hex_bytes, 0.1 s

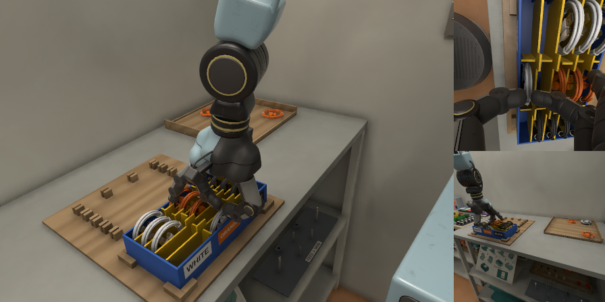R -29 391 478, -13 99 10, -79 -16 59, 4, tips 0 -16 158, 30 95 176, 0 12 160, -30 103 173. Base. Camera 1339, -3 49 87, 100 5 0

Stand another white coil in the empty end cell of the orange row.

800800800800800800FFF8007AA830800800800800888848800800800800800800
